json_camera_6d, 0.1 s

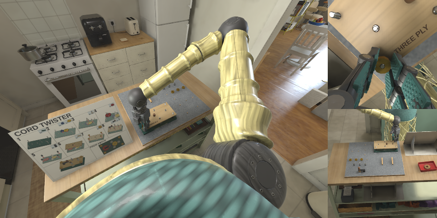R -118 98 709, 0 65 76, 89 35 -30, 23. Base. Head -36 50. Camera 1593, 0 -65 -76
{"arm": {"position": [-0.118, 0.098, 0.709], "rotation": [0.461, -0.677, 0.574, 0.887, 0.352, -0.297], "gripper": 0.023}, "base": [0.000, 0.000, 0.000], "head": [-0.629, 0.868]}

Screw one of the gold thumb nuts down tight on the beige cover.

{"arm": {"position": [-0.118, 0.098, 0.710], "rotation": [0.514, -0.654, 0.555, 0.858, 0.393, -0.332], "gripper": 0.036}, "base": [0.000, 0.000, 0.000], "head": [-0.629, 0.867]}
